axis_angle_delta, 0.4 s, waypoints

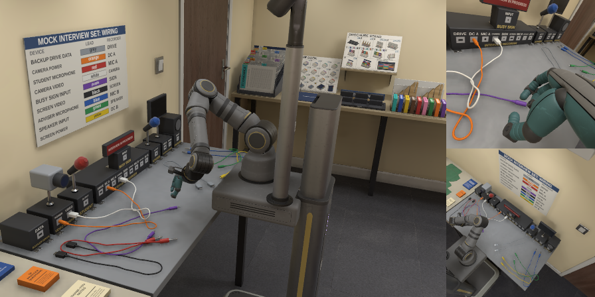R 309 228 111, 38 20 -90, 48 -88 1, 14, tips 14 20 91, 14 58 92, 6 36 62. Base. Camera -294 1425 806, 31 -88 -36, -94 -34 4

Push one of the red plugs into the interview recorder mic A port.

position: -6.4 9.2 -3.9; rotation: 0.04 0.04 1.00 10.8; gripper: 1.4; thumb: 0.0 0.0 0.1; index: 0.0 0.0 0.0; middle: 0.0 0.0 -0.1
base: 0.0 0.0 0.0
